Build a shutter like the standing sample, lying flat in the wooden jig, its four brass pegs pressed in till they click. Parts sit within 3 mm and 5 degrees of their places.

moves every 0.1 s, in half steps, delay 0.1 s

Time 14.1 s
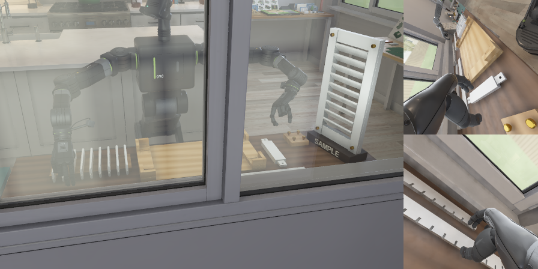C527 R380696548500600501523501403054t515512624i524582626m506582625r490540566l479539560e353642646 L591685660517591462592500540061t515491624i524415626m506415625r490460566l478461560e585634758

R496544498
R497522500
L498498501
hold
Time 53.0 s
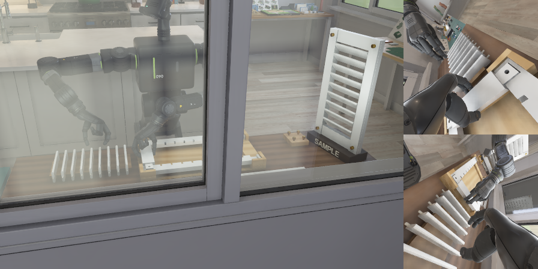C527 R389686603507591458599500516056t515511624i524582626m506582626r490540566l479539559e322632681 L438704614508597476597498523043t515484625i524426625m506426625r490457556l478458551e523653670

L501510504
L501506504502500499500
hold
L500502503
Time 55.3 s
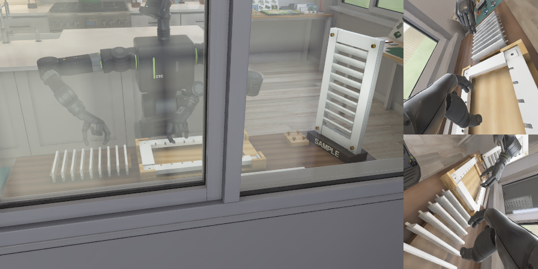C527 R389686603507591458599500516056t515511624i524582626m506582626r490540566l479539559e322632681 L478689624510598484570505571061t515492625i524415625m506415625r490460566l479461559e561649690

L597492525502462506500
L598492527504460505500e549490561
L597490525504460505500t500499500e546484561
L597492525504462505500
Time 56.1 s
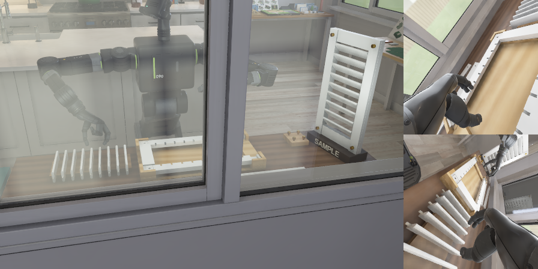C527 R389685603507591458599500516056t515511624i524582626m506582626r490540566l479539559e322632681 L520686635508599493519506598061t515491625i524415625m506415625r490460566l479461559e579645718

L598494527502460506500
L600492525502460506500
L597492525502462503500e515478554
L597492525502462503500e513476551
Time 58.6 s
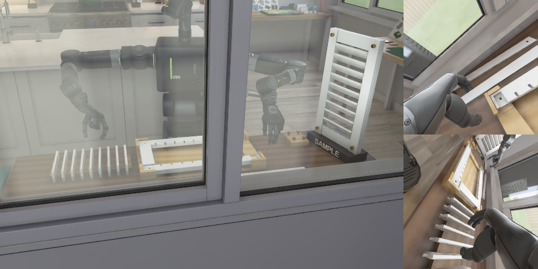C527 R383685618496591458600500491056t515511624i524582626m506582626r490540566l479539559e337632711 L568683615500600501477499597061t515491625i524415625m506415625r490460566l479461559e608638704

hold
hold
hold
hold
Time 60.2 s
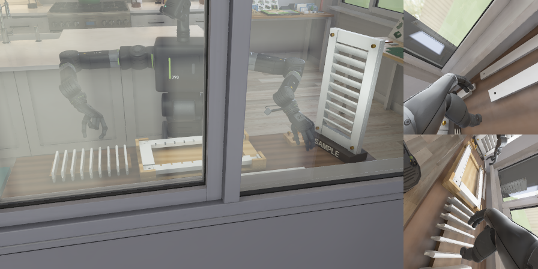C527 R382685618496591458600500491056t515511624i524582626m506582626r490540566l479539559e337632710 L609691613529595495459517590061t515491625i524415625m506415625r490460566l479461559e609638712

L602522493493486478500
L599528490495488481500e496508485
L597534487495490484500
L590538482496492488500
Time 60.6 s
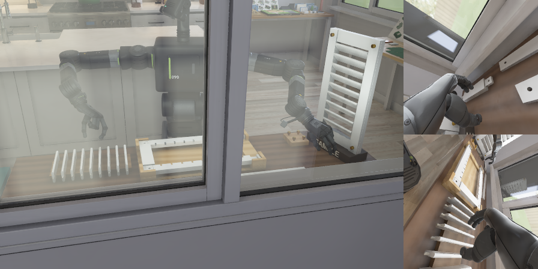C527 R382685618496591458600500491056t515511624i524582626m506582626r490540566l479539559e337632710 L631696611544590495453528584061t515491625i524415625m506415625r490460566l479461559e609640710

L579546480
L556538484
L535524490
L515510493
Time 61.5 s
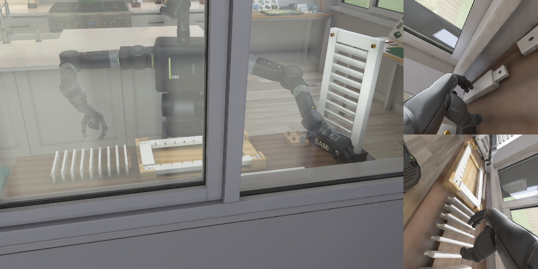C527 R382685618496591458600500491056t515511624i524582626m506582626r490540566l479539559e337632710 L650706606549587495452532582061t515491625i524415625m506415625r490460566l479461559e606646703

hold
L497498500
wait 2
L500498500
Lt501494500i497491500m498491500
Lt503479500i496496501m498482500
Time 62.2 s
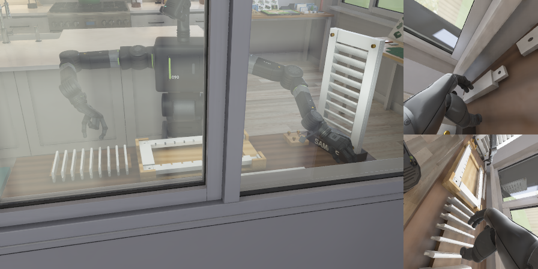C527 R382685618496591458600500491056t515511624i524582626m506582626r490540566l479539559e337632710 L650706606549587495452532582062t515490625i523413626m506413625r490460566l479461559e606646703

Lt503472499i497497501m498483500
Lt505463490i499498501m499488500
Lt506462482i500496500
Lt507465478i500494500
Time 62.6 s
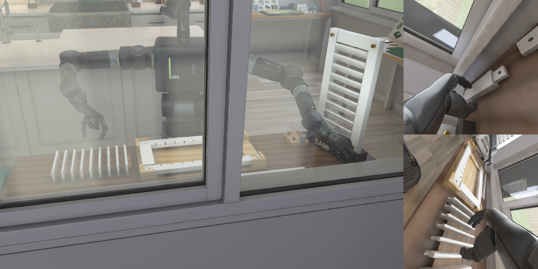C527 R382685618496591458600500491056t515511624i524582626m506582626r490540566l479539559e337632710 L650706606549587495452532582032t521448616i520408627m504395626r490460566l479461559e606646703

Lt506471474i500494499
Lt504480478i500495499
Li500494499
Li500497500
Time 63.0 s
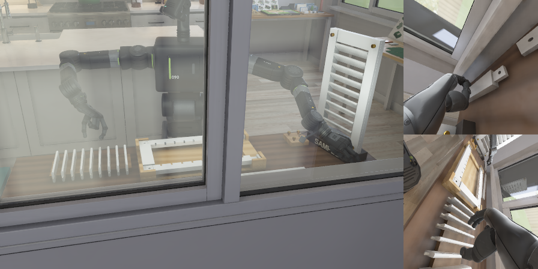C527 R382685618496591458600500491056t515511624i524582626m506582626r490540566l479539559e337632710 L650706606549587495452532582008t526419591i521399625m504394626r490460566l479461559e606646703

Lt501497497i500497500
Li501499500
hold
L502500499
L511510491i500501500
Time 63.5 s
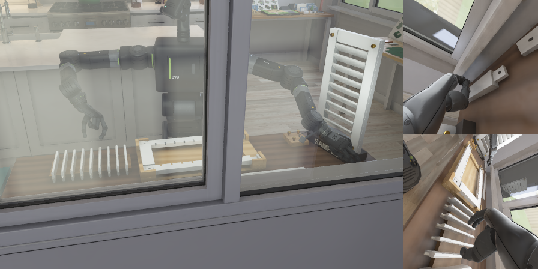C527 R382685618496591458600500491056t515511624i524582626m506582626r490540566l479539559e337632710 L650706606549587495452532582010t527419591i521393624m504394626r490460566l479461559e606646703

L519522482
L521528478
L518526478i500501501
L514518479i500502501
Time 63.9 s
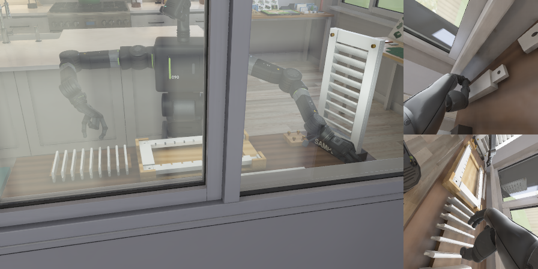C527 R382685618496591458600500491056t515511624i524582626m506582626r490540566l479539559e337632710 L654711602548587495452531582008t527418590i521394624m504394626r490460566l479461559e602650696

L508512481i500501501
L503516488i500501500
L499522496
L495516509
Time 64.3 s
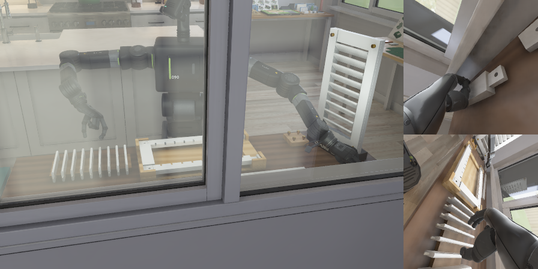C527 R382685618496591458600500491056t515511624i524582626m506582626r490540566l479539559e337632710 L656716599548587495452531582010t527419591i521393624m504393626r490460566l479461559e599653691

L488506520
L482504529t500496497i501502501
L482502532
L484502528
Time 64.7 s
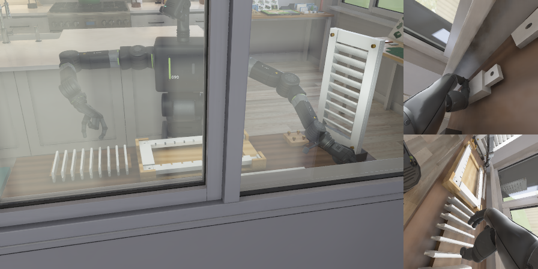C527 R382685618496591458600500491056t515511624i524582626m506582626r490540566l479539559e337632710 L653717602549587495452532582010t527418591i521393624m504393626r490460566l479461559e601652695

L486502524i500502501
L491500515m500501499
L497496505m500502499
L500486500t500497496
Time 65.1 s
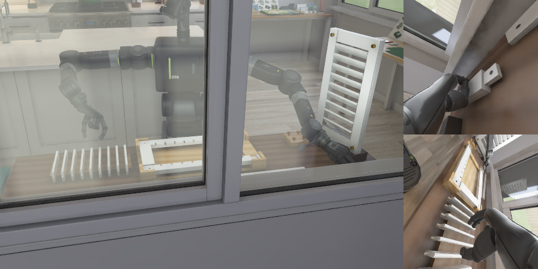C527 R382685618496591458600500491056t515511624i524582626m506582626r490540566l479539559e337632710 L651717606549587495452532582009t526417591i521392623m504393625r490460566l479461559e604651701

L499472498
L490458500m500500501e509476508
L481452502m500499501
L481458505
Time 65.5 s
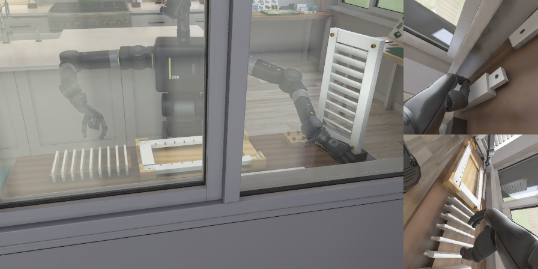C527 R382685618496591458600500491056t515511624i524582626m506582626r490540566l479539559e337632710 L649711606549587495452532582009t526417591i521392623m504395625r490460566l479461559e605647703

L484472502
L491484502
hold
hold
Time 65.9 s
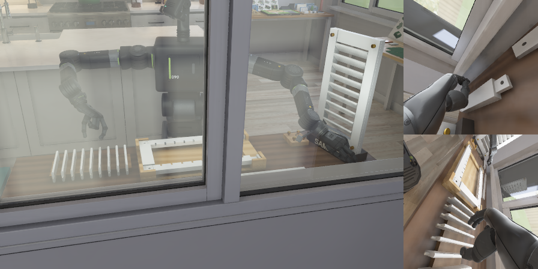C527 R382685618496591458600500491056t515511624i524582626m506582626r490540566l479539559e337632710 L647706607549587495452532582009t526417591i521392623m504394625r490460566l479461559e606645704

hold
Rt500506500i500495500m500494500 L503498498504504502500t495530525i503521503m502521500
Rt500511500i500489500m500488500 L506496495507508505500t490568533
Rt500512500i500488500m500487500 L509494493510510510500t490565527
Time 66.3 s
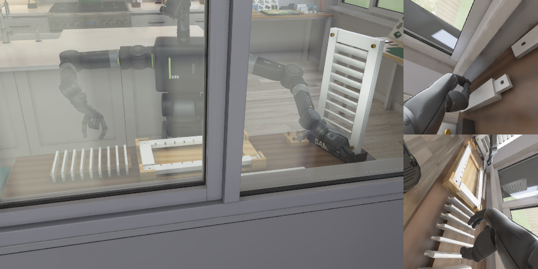C527 R382685618496591458600500491049t515514624i524579626m506578626r490540566l479539559e337632710 L647706606548588496453530583010t523431606i523405626m505406626r490460566l479461559e606645704

Rt500511500m500494500 L511494491513514510500t494546509i501506499
Rt500503500i500494500m500495500 L513492490514516512500i500503499
Rt500503500 L514494492514516512500
Rt500503499i500497499m500496499 L514494492514514512500
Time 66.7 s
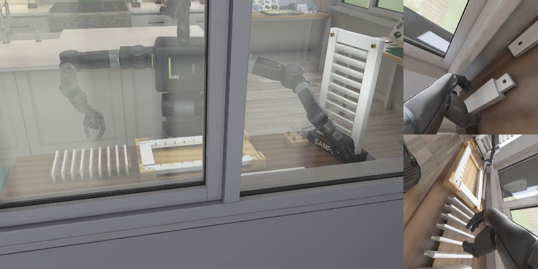C527 R382685618496591458600500491027t515525624i524568626m506567626r490540566l479539559e337632710 L649705605540592500460518590059t515490624i524415625m506415625r490460566l479461559e606644701

Rt501513497i499493498m500493497r500501498l500501498 L512494493513516510500
Rt500502500i500498500m500499500r500500501l500501500 L511494491513516510500
Rt501506498i500497499m500498499r500500499l500500499 L512498493513514510500
Rt500495501i501503501m500504501r500500501l500500501 L509506493510512510500
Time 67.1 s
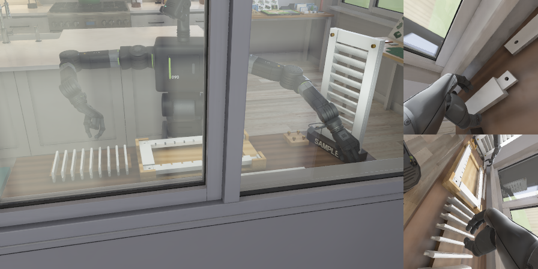C527 R382685618496591458600500491016t515532623i523563625m506563625r490540566l479539558e337632710 L652704603533594506469505595061t515491624i524415625m506415625r490460566l479461559e604643696

L506514495507508505500
Ri500503501l500500501 L503510498502504503500
hold
hold
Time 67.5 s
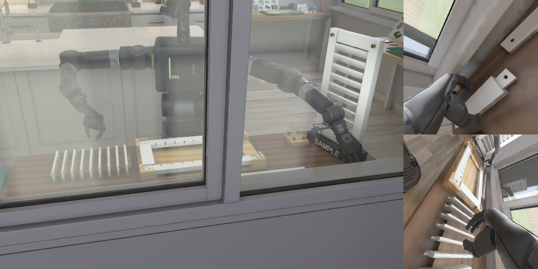C527 R382685618496591458600500491022t515528624i524565625m507566625r490540566l479539559e337632710 L653707602529595508474500597061t515491624i524415625m506415625r490460566l479461559e600645690

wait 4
R498500501
hold
R498498501
hold
L498500501
L498510501
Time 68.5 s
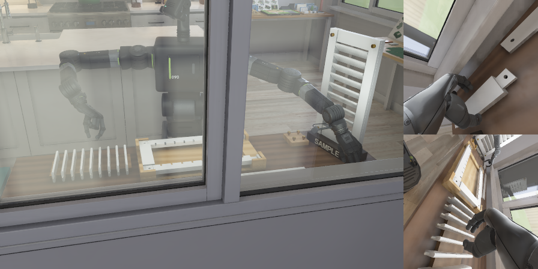C527 R382685618496591458600500491023t515528624i524565625m507566625r490540566l478539559e337632710 L653707602530595508474500597061t515491624i524415625m506415625r490460566l479461559e600645690

L498520501
L498526501
L501526502
L501514502
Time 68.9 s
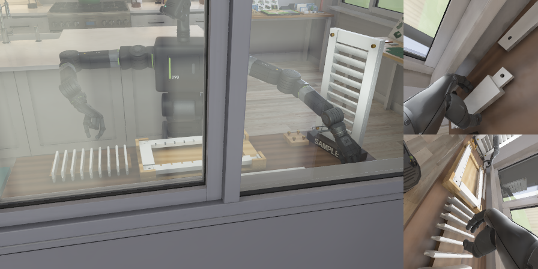C527 R382685618496591458600500491023t515528624i524565625m507566625r490540566l478539559e337632710 L653712602530595508474500597061t515491624i524415625m506415625r490460566l479461559e599647689

hold
L498498501
hold
Lt500495500i500503500m500503500
Lt500490500i500509500m500509500
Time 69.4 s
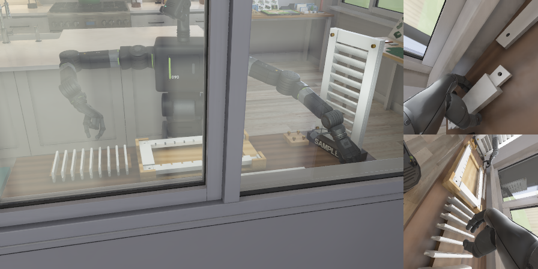C527 R382685618496591458600500491023t515528624i524565625m507566625r490540566l478539559e337632710 L653713602530595508474500597059t515490624i523415625m506415626r490460566l479461559e599648688

Lt500487500i500512500m500512500
Lt500489500i500512500m500512500
Lt500495500i500502500m500503499
Lt502478495i499509498m500509496r500500498l500499498
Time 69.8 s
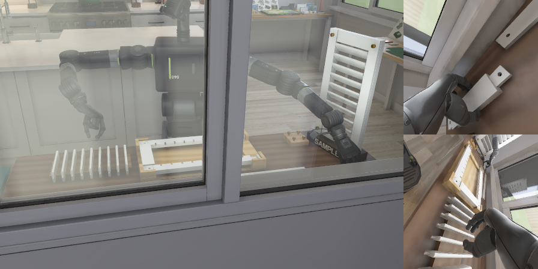C527 R382685618496591458600500491023t515528624i524565625m507566625r490540566l478539559e337632710 L653713602530595508474500597045t515484625i524424626m506424626r490460566l479461559e599648688

Lt503462488i498516496m500516493r500500497l501500497
Lt504458485i498520495m500519493r500500497l501499497
Lt504458485i498522495m499522493r500500497l501499497
Lt504459485r500500497
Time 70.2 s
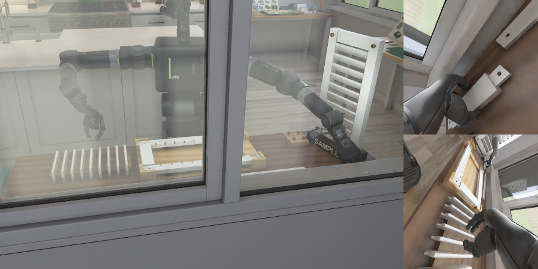C527 R382685618496591458600500491023t515528624i524565625m507566625r490540566l478539559e337632710 L653713602530595508474500597043t515481624i523423625m507423625r490460563l479460556e599648688

Lr500500497l500500498
Lr500500497l500500498
L500494500
L497480500r500499497l500499498
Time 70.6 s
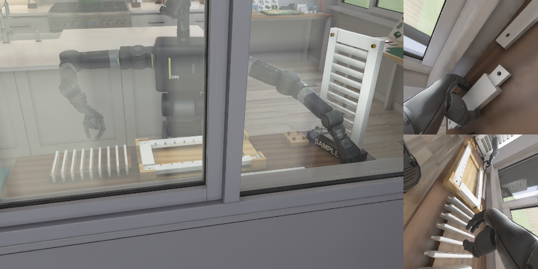C527 R382685618496591458600500491023t515528624i524565625m507566625r490540566l478539559e337632710 L653713602530595508474500597043t515481624i523423625m506423625r490460559l479460553e599648688

L490462500
L469440499
L445430498r499499499l500499499
L421440497e522466534
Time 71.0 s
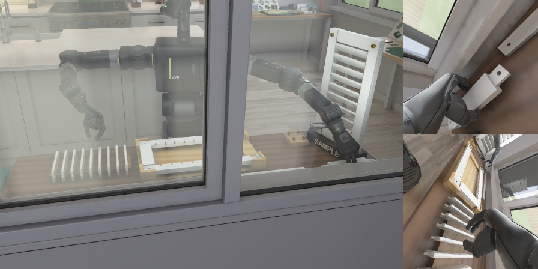C527 R382685618496591458600500491023t515528624i524565625m507566625r490540566l478539559e337632710 L647702601530595508474500597043t516481624i523423625m506423625r490459557l478459552e603642694

L405458494
L396468491r500498499
L394472492
L393474498501506502500
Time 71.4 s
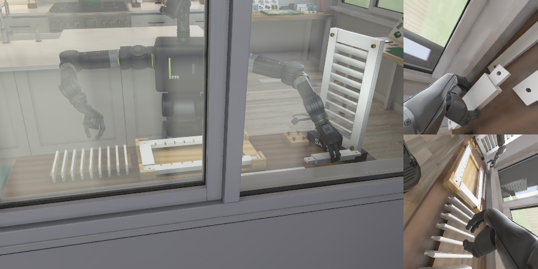C527 R382685618496591458600500491023t515528624i524565625m507566625r490540566l478539559e337632710 L628695600530595508474501597043t516481624i523423625m506423625r490457556l478458551e605639698

L395478507498514501500
L409484521497526502500
L425492534498534504500
L436496538498538504500
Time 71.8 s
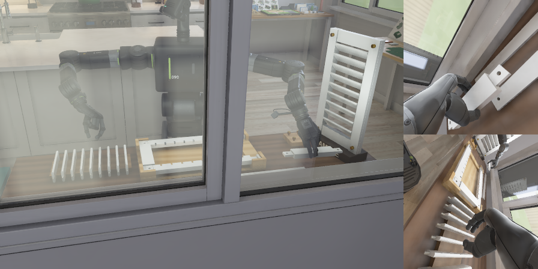C527 R382685618496591458600500491023t515528624i524565625m507566625r490540566l478539559e337632710 L606692604530595501491502600043t516481624i523423625m506423625r490457556l478458551e607638704

L443500538497538502500
L447500537497538502500
L449500538497538502500
L447500540498538504500
